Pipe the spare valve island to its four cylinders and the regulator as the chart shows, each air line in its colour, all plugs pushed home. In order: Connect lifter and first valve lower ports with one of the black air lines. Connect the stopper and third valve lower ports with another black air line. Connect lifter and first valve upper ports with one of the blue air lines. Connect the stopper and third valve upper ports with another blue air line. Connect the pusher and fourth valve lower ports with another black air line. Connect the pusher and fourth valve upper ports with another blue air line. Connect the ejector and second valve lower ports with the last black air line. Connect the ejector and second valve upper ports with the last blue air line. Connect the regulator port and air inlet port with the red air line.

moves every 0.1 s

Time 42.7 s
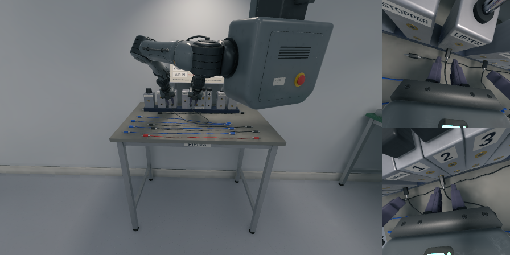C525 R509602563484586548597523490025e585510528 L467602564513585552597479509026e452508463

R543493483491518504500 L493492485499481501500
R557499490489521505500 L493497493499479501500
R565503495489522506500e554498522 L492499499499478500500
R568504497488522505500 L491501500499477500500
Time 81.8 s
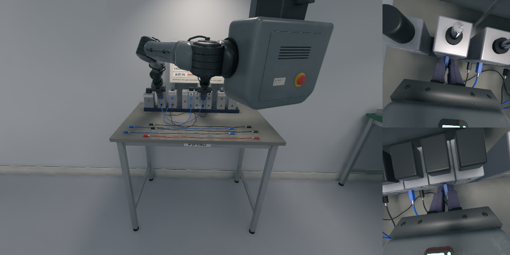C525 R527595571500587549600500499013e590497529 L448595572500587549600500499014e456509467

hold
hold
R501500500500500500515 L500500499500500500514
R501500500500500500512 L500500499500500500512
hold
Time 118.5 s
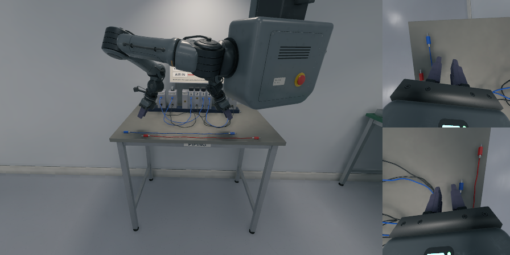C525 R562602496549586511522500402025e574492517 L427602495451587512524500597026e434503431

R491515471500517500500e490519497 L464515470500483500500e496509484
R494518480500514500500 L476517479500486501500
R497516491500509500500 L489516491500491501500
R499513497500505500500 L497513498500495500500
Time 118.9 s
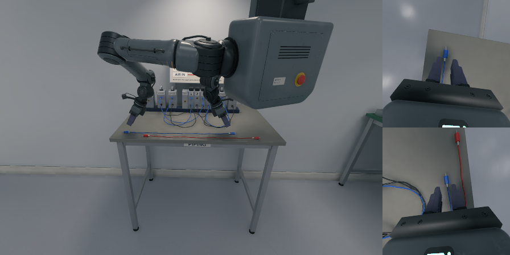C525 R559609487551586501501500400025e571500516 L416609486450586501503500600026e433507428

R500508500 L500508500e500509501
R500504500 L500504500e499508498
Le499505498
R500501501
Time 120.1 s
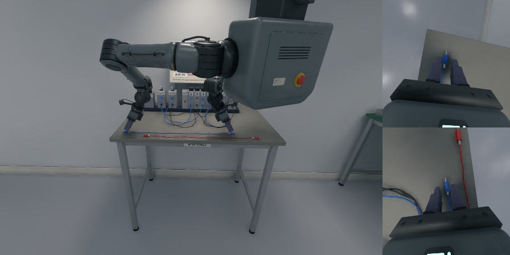C525 R565616487550587500500499400025e573506519 L411616486450587500499500600026e433512428

R505514501 L495513500e500513498
R502510501 L498510500e500507500
R500507499 L499507500
hold
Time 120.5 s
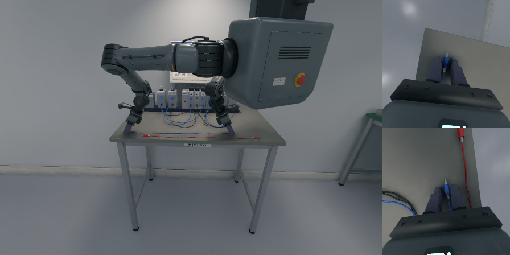C525 R567622487550587500501499400025e573509519 L409622486450587500499500600026e433516429

R500501500 L500501500
L500501500
R500501500500500500475 L500501500500500500475
hold
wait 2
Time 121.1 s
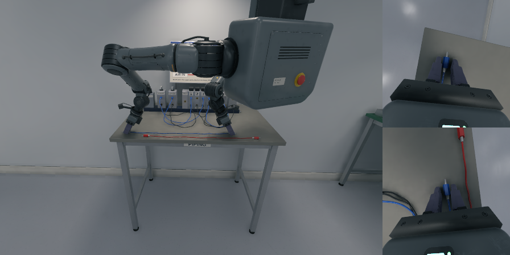C525 R567622487550587500501500400023e573509519 L409622486450587500499500600026e433516429

hold
hold
hold
hold
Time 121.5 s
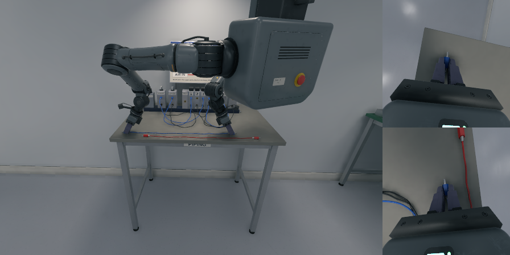C525 R567622487550587500501500400013e573509519 L409622486450587500499500600014e433516429

R500495499 L501495500
R500487499500499500500 L502488500500501500500
R497473501500496500500e501477499 L503473500500504500500
R495461503500492500500e501466497 L506461502500508500500
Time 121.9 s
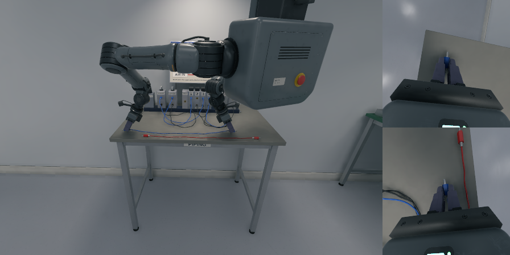C525 R566616487550587502504500400013e574504519 L410616486450587501502499600012e433513426

R496459509500487500500e502463495 L515458509500513500500
R499463517500483499500e504465495 L527463517500517500500
R504473526500482499500e508471498 L540474528499519500500
R508484534500481500500e511475500 L548484536499520500500
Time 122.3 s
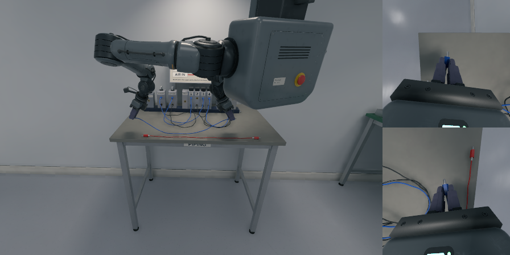C525 R566601492548587511524500403013e576489518 L419601491451586512522499598012e432507423

R511491539500480500500 L553490541500520500500
R511492539500480500500 L554492541500520500500
R511493538501481500500 L554493540500520500500e512494536
R510493539501481500500 L555493541500520499500e514493535
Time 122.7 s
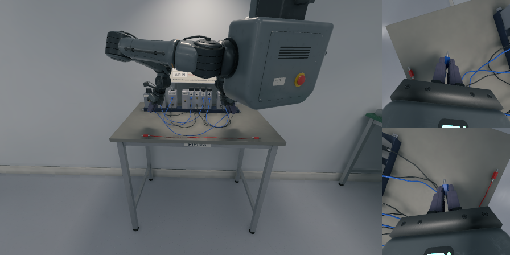C525 R571596511542587527555499416013e583481519 L445596511457586527554500584012e437504438

R509493539500480500500 L555493541500521499500e516496536
R510492538500480500500 L555493541500521500500e518495534
R510492538501481501500 L556492541501520500500e521494535
R510492538501481501500e532491512 L555492540500520500500
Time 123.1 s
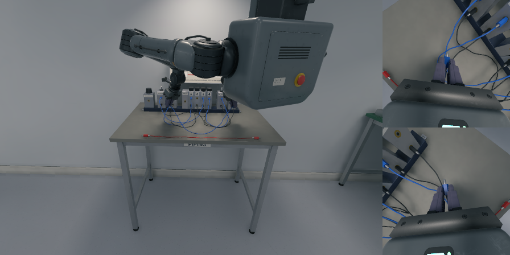C525 R576593528532587538577500436013e592474522 L470593528468586539577500563012e445502454

R510493538500480500500e539497517 L555492540500520500500
R510493538500480500500e544501518 L555492541500520500500
R509493538500480500500e550505519 L555493540500520500500
R509493537501480500500e556511519 L555493539501520499500
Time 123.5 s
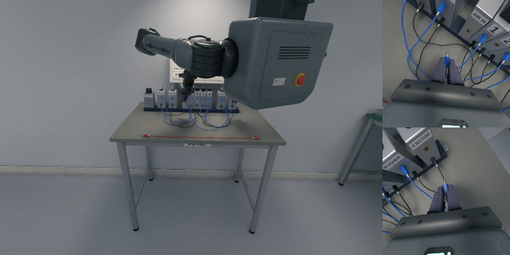C525 R580590545519587545593500462013e612474529 L495589546481587546593501537012e458501468

R508497535501481501500e558518517 L551497537501520499500
R507503532500481501500e556523513 L544502533500520500500
R504511526500482500500e545527510 L531509527500518500500
R501516519500485500500e533527507 L517515520501515499500
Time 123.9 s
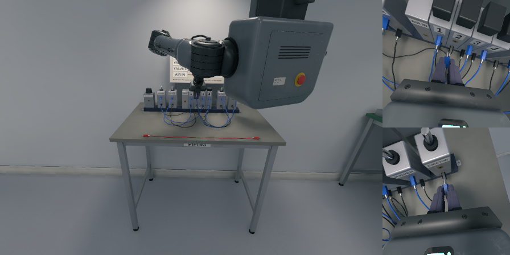C525 R584591559505587549599500490013e635483535 L514590560495587550600501508012e469502477

R500514512500491500500e522523505 L505514513501509499500
R499508509501496501500e513515503 L500509509500504500500
R500503507e508508501 L499503507
R500501504500499500500e506508501 L499501503
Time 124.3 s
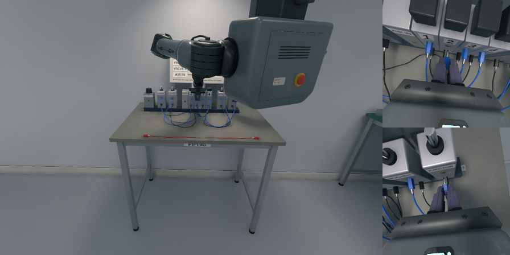C525 R584595564500587550600500498013e642491536 L516594565500586550600500499012e470505479

L499500501500500500500
hold
R499500500
hold
L500500500
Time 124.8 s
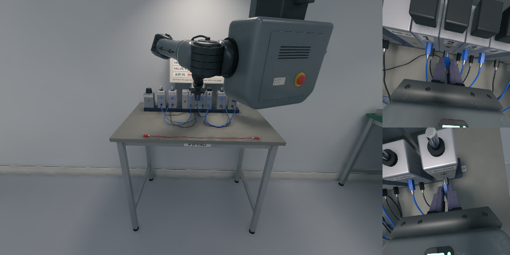C525 R584595564500587550600500499013e643492536 L516594565500586550600500499012e470505479

R500499503 L500501503
R500499507e506505500 L500502507
R500499508e506510501 L500501508
R500500508e506509501 L500500507
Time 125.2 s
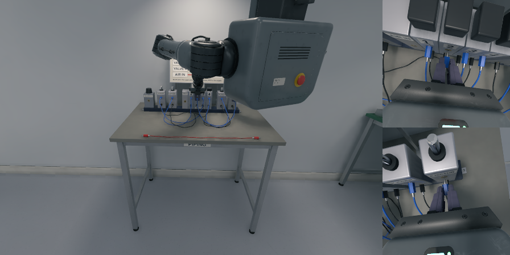C525 R584595566500587550600500499013e645494536 L516595568500586550600500499012e472506480

R499500508 L500500507
R500500507 L500500507
hold
hold
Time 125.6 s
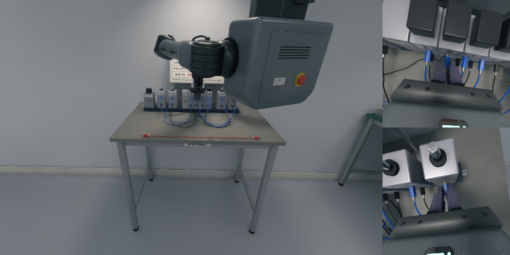C525 R584595569501587549600500499013e646495537 L516595570500586550600500499012e473506481

R499500503 L500500502
hold
hold
R499499506 L500499507
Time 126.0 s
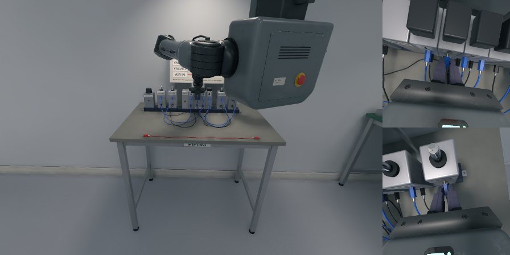C525 R584595569501587550600500499013e646495537 L516595570500586550600500499012e474506481

R499498511 L500498511
R499497513 L500497513
R499497514 L500497514
R499497512 L500496511
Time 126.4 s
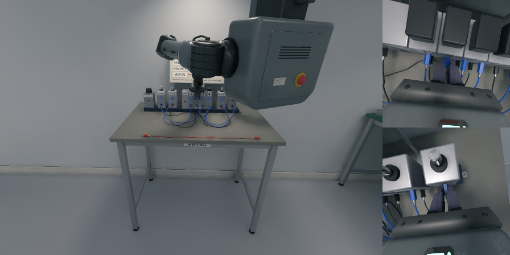C525 R584595571501588548600500499013e646495536 L516595571500587548600500499012e476506482

R499497509 L500497510
R499499504 L500498505
R499500499 L500500500
R499501498 L500500499
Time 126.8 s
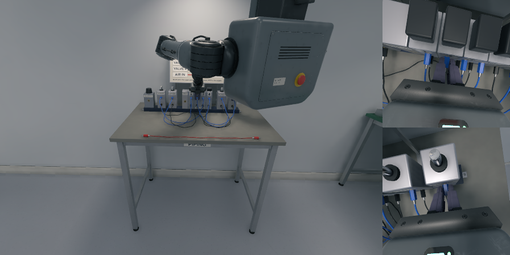C525 R584595571501587549600500499013e646496537 L516595571500587550600500499012e475507481

L501500499
hold
hold
R500500499499500500515 L501500499500501500514
